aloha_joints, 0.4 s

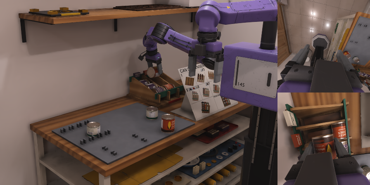R joints 132 56 -101 78 66 -71 75, -86 -765 1059, -30 -1 -95, 1 100 -2, 67. L joints 152 -8 38 68 21 -103 71, 489 -18 1288, 0 0 -100, 0 -100 0, 94. Torso joints 839. Base. Camera 1449 621 1599, -67 -67 -31, -71 70 1
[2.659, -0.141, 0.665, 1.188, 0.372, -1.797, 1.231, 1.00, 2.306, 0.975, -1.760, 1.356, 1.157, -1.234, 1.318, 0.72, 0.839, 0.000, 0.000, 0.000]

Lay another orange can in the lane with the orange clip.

[2.659, -0.140, 0.664, 1.189, 0.371, -1.797, 1.230, 1.00, 2.290, 1.083, -1.765, 1.264, 1.124, -1.210, 1.305, 0.61, 0.839, 0.000, 0.000, 0.000]
